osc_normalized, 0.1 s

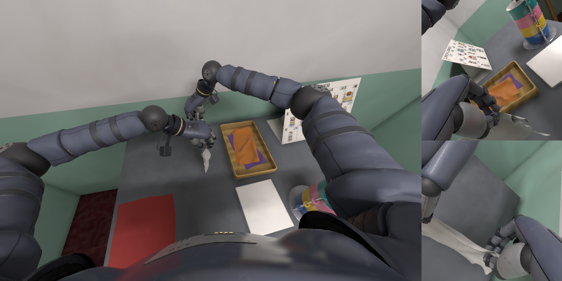R 579 -23 197, 5 -20 -98, -3 98 -20, 0, tips 15 42 122, 21 55 125, 5 56 124, -12 52 122, -28 54 109. L 422 -36 209, 4 -20 -98, -4 98 -20, 0, tips 15 -43 122, 21 -56 125, 4 -57 124, -13 -53 122, -28 -55 109. Base. Head -9 54. Camera 122 -11 666, 58 -9 -81, -15 -99 0

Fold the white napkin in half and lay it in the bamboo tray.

[-0.006, 0.096, -0.009, 0.017, 0.007, 0.000, 1.00, 0.000, 0.000, 0.000, 0.000, 0.000, 0.000, 0.000, 0.000, 0.000, 0.000, 0.000, 0.000, 0.000, 0.000, 0.000, -0.005, 0.097, -0.010, 0.018, 0.002, 0.001, 1.00, 0.000, 0.000, 0.000, 0.000, 0.000, 0.000, 0.000, 0.000, 0.000, 0.000, 0.000, 0.000, 0.000, 0.000, 0.000, 0.000, 0.000, 0.000, 0.000, 0.000]
